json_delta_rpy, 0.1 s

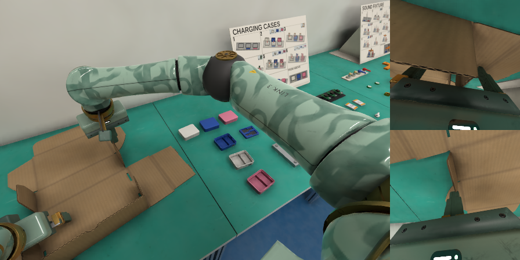R 648 -89 59, 20 -3 -98, 0 100 -3, 0. L 507 146 18, 48 0 -87, 0 100 0, 110. Base. Camera 189 -51 467, 57 -44 -69, -61 -79 0

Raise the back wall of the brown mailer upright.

{"right": {"position": {"x": -5.4, "y": 0.1, "z": 5.9}, "rotation": {"roll": 0.1, "pitch": -0.4, "yaw": 0.0}}}
